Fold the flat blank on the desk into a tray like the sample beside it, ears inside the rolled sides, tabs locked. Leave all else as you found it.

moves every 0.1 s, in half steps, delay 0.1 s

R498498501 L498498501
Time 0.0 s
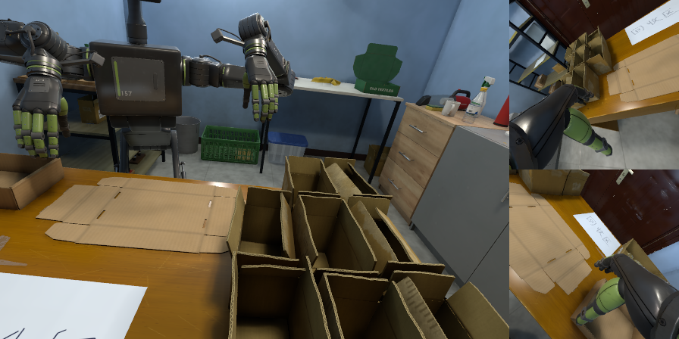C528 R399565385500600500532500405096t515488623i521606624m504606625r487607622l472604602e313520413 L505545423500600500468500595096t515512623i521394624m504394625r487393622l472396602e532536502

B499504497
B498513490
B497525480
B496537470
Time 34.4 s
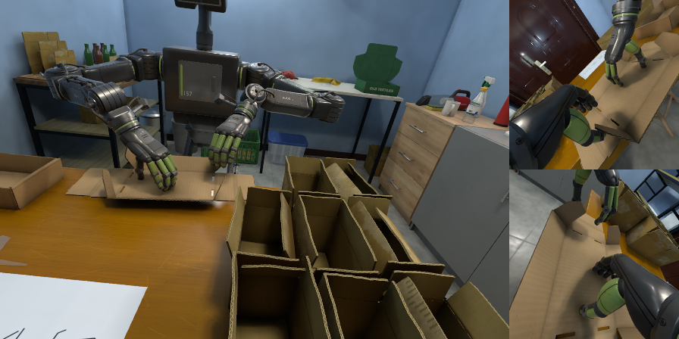C528 R448591398501600499596499473074t515502625i521592625m504591625r488591622l473592608e365548450 L484579410488595471536531588047t514484624i521423625m504422625r488421622l473419609e569550470

L453520514
Rm498505501 L473514513t501499500
Rt501502500
L498500501t502501501
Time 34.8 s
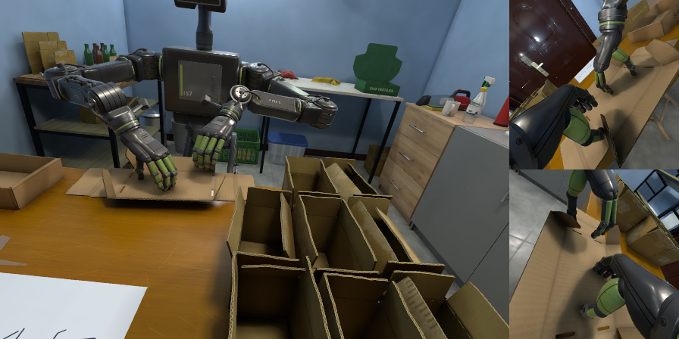C528 R448591398501600499596499473074t515503625i521592625m504592625r488591622l473592608e365547450 L476582412488595471535531588045t514483624i521423625m504422625r488421622l473419609e565553466

hold
hold
L500500500t502502500
hold
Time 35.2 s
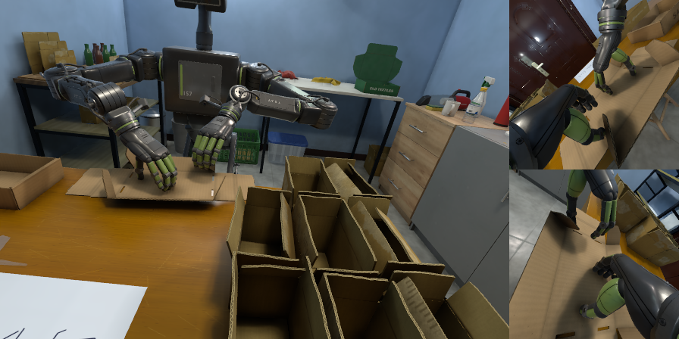C528 R448591398501600499596499473074t515502624i521592625m504591625r488591622l473592608e365548450 L475582412488595471535531588045t514483625i521423625m504422625r488421622l473419609e565553466

Lt502504500i500498500m500499500r500499500l500499500
L521484501502506499500t502507500i500495500m500496500r500497500l500496500e521476516
L550460503505514497500t502507500
Rm499505501 L571454504507518497500t500504500
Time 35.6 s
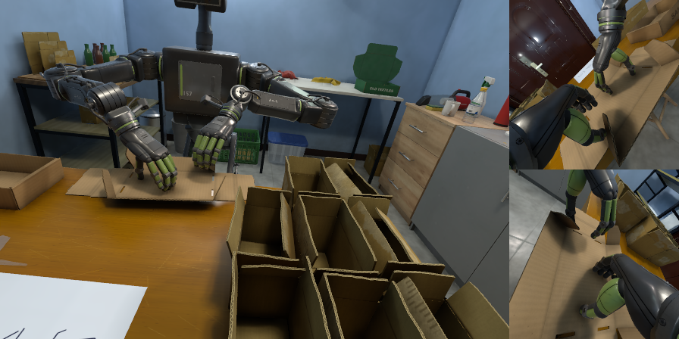C528 R448591398501600499596499473075t515502624i521592625m504592625r488591622l473592608e365548450 L479580412488595473539530587053t516488625i521419625m504420625r488419622l473417609e569548470

L581464508507520497500t499500500r500499500
L587476510505520497500
L589482510505518497500t499498500
Rm500504502 L575500513502522499500
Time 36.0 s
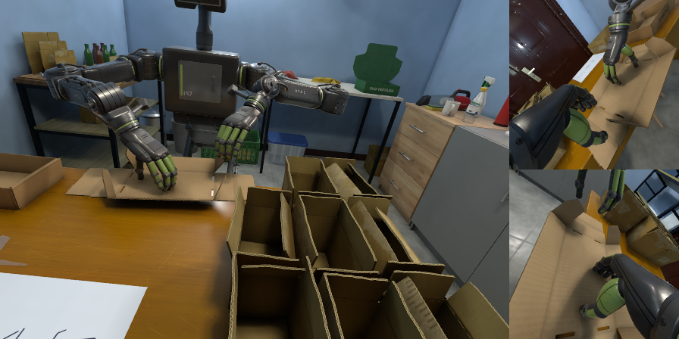C528 R448591398501600499596499473075t515502624i521592625m504592625r488591622l473592608e365548450 L497573414487597479552525582056t516489625i521418625m504418625r488418622l473415609e581542487

L555522513497526504500
L539540512495528507500
Rm499504501 L529548510493528508500
L520554508492528506500
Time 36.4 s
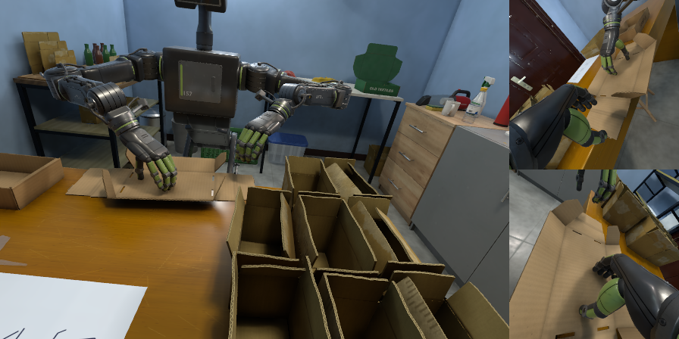C528 R448591398501600499596498473075t515502624i521592625m504592626r488591622l473592608e365548451 L508578417480596480566528570055t515488625i521418625m504418625r488418622l473415609e585542500

L511558504492526506500
Rm500503501 L500554500493520508500
L491544495491514509500
L478526491491508509500
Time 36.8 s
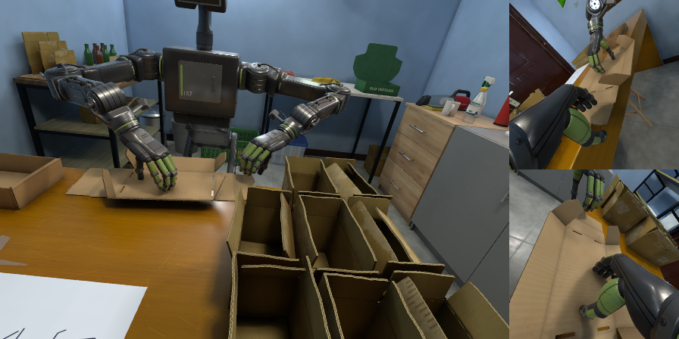C528 R448591398501600499596498473075t515502624i521592625m504592626r488591622l473592608e365548451 L509591418470593478575538555055t515488625i521418625m504418625r488418622l473415609e586546501

L466510485492506511500t500498500i500502500m500502500r500502500l500501500
L471490485496506506500t500492500i500509500m500508500r500508500l500507500
Rt500503501 L482470491502502499500t500488499i499506500m500503500r500506500l500506500
R497520504 L486452493504500494500t502475495i499511499m500504499e496478482
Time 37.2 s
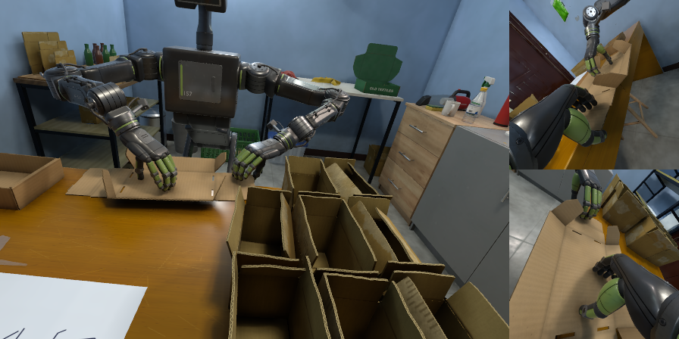C528 R448591398501600499596498473075t515502624i521592625m504592626r488591622l473592608e365548451 L504591415465590476575543551047t515485625i521423625m504423625r488423622l473420610e584548497

Rm499503500 L479446492506500490500t503465489i499515497m500506498
Rt500502500 L467446491507500488500t503470490i500514497
Rt500505500i500497500m500499500 L457454494507500488500t503477491i500515496m500512498r500505500l500505500
Rt501510500i500494500m500497500 L449462496508500489500t498524508i501492503m500501502
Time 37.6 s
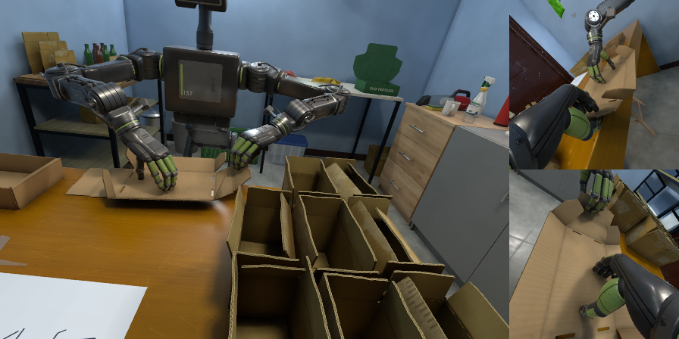C528 R448591398501600499596499472075t515502625i521592625m503591625r488591622l473592608e365547450 L499580414472594480577535553006t517455617i521438623m504429623r488424622l473421609e582544490

Rt501514500i500493500m501496500 L444470494508500489500t498529508i501488503r500506500l500506500
Rt501512500i500495500m500497500 L439478494505500493500t499529506l500505500
Rt501508501i500498501m500498501 L439486494t500516501i500497500r500501500l500501500
Rt500504501i500499501m500500501 L440494495t501507500r500499500e473494458
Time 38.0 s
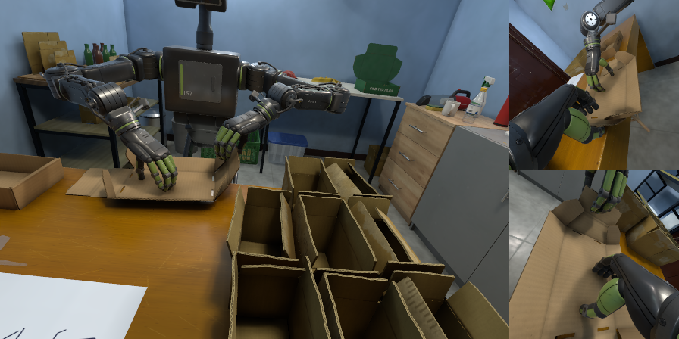C528 R448591398501600499596499472070t515505624i521589625m504590625r488591622l473592608e365547450 L488574413477596484579528554042t514486626i521428625m504430625r488430622l473428609e576542479

Rt500502500i500500501 L443500496t502500500e472496460
Rt500501500i500501500 L447504496t503494500e471500463
Rt501500500m500501500 L455506495t503491499
Rt500499500 L471504496t503489499
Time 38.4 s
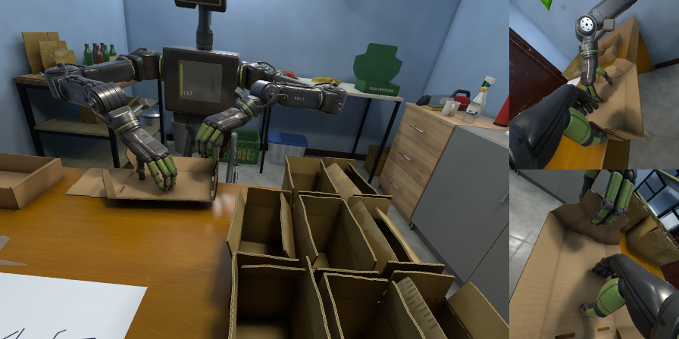C528 R448591398501600499596499472069t515505624i521589626m504590625r488591622l473592608e365547450 L476574412478596484579527554045t514490625i521429625m504430625r488429622l473427609e570542471

Ri500502500 L488502497t502488499
L510476502t502489498i500503499m500502499r500506500
L531446509t502474495i499511498m500506498
Rt500499500 L547430515t504464489i499517495m500510497l500501500
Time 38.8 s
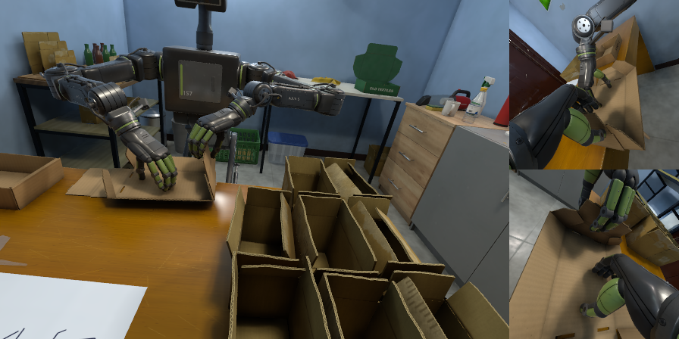C528 R448591398501600499596499473069t515505624i521589626m504590625r488591622l473592608e365547450 L476572412477596484579527554035t515481624i521431625m504431625r488432622l473427609e572540472

Rt500501500i500498500m500497500r500491500l499499500 L553432519t503471490r500501500
R495502503t500512500i500492500m500494500l500493501 L538452515t502490496i500502499m500500499r500497500l500498500
R495480503t501527498i500485499m500490499l500494501 L516480506t499519506i500483504m500484502r500487501l500491501
R494444501501506502500t503539492i500477497m500488498r500497499l499497499 L488494488503502496500t498539508i501471504m500479503r500481501l499483499
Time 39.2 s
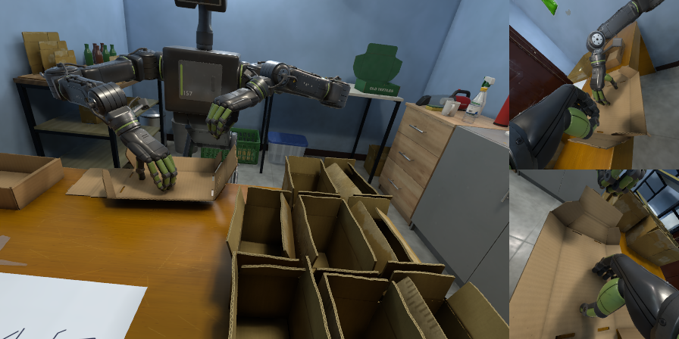C528 R448591398500600500596500473058t515512624i521585626m504586625r488583622l473584611e365547450 L485560416477596484579528554000t517454617i520442622m504437623r488432622l473426610e576537478

R491412500501512502500t503535489i500478496m500485498r500497500l499499498e495446498 L467494474504502494500t498537506i501470502m500477502r500479499l499483498
R482410495502514504500t499483502i500506501m500500501r500498500l499501499 L459498471504502494500t499525501m500484500r500487499l500490498
R485446496m500504502l500500499 L474500483502502495500i500493500m500491500r500493499
R496484500500504500500 Lt500505500
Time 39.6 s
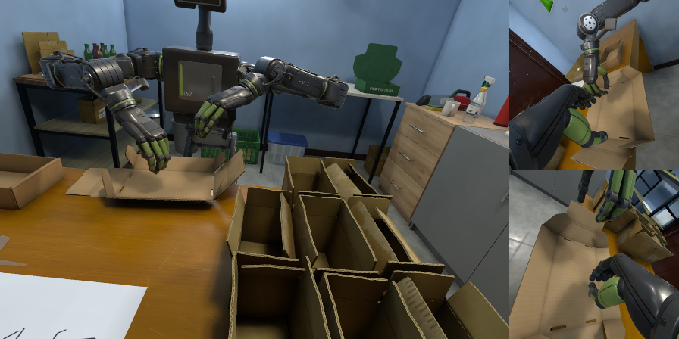C528 R445575397498600501594502465027t516531622i521571625m504576624r488580622l472583610e365537450 L479560410480597487581523554070t515495624i521409625m504410625r488410622l472407608e569536470

R501498502
R499498503500500500500
hold
hold
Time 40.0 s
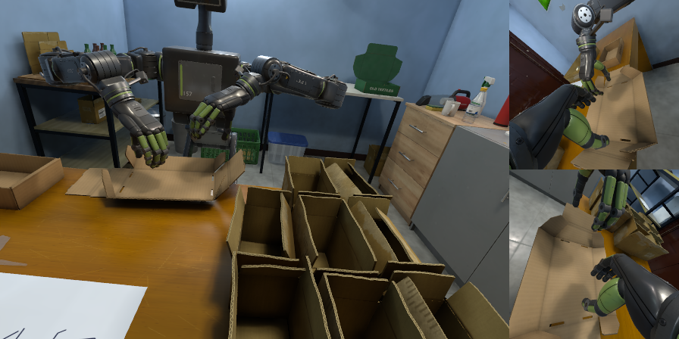C528 R445575397498600501594502465050t515514624i521579626m504579625r488580622l473582609e364537450 L479560410481597487581523554074t515498624i521409626m504409625r488408622l473407608e570536470

R503508505500498500500 L503496507
R503510507 L505496506499500503500
R488474499500504500500 L487502491502500499500
R467432487501512502500 L464512475504502494500
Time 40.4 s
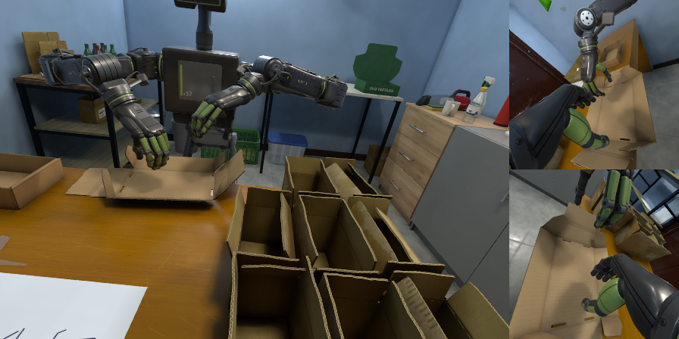C528 R445574398498600501593502464050t515514624i521579626m504579625r488580622l473582609e364537450 L479560410481597487581523554074t515498624i521409626m504409625r488408622l473407608e569536469

R446418475502516504500 L452522470505504491500
R432430468502516504500 L455532471505504491500
R420448463504516503500 L461542474503504492500
R412470460504518505500e485478511 L468548480504504494500
